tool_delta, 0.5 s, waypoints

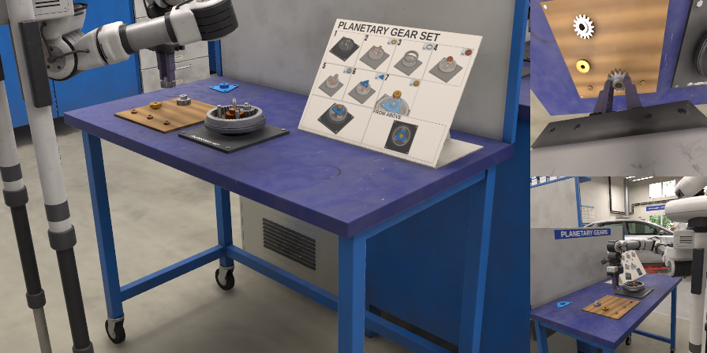R -283 430 1855, 1 100 1, 76 0 -65, 20. Base. Camera 549, -1 37 93, 100 4 0

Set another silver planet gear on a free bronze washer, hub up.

R476698481500499516489 B500500500
